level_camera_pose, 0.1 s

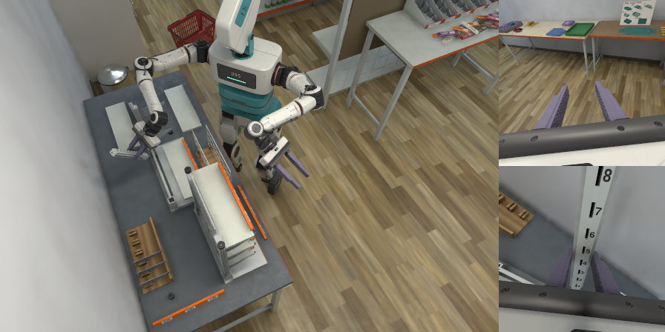R -568 1385 963, -64 74 -22, -65 -37 66, 37. L 186 1155 681, 70 47 -54, -61 0 -79, 54. Base. Camera 1709, -1 84 54, 100 1 0
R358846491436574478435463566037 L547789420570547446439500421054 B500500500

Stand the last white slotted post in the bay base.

R369846484431567473442471576000 L547789420569547446438500421054
